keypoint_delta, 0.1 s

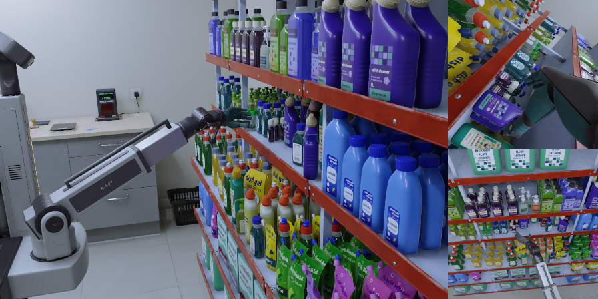R 90 398 1786, 98 18 7, -7 2 100, 93, tips 15 -10 122, 21 104 119, 4 105 123, -12 105 119, -29 102 98. Base. Camera 832, -1 27 96, 100 4 0

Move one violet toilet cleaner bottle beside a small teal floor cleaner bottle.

R542494491507504524486501521t500495497i500505497m500505497r500506497l500504497 B500500500
